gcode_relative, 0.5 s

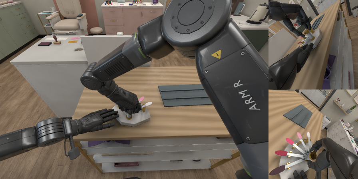R 405 -26 89, 1 0 -100, -20 -98 0, 35, tips 14 21 124, 24 72 125, 6 72 125, -10 41 64, -21 40 58. L 366 108 -3, 13 -15 -98, -58 79 -20, 30, tips 56 -104 75, 27 -144 97, 4 -154 102, -17 -145 97, -39 -121 87. Camera 96 -9 518, 71 -10 -70, -13 -99 1

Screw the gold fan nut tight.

T1 G91 G1 X-3.3 Y-1.1 Z18.4 A0.0 B0.5 C0.0 S35.4
T1 M100 (ring) 0.1 0.4 1.3
T1 M100 (little) -0.4 -0.2 1.0
T2 G91 G1 X0.5 Y0.6 Z17.7 A0.0 B0.0 C0.0 S20.8
T2 M100 (middle) 0.2 0.1 -1.3
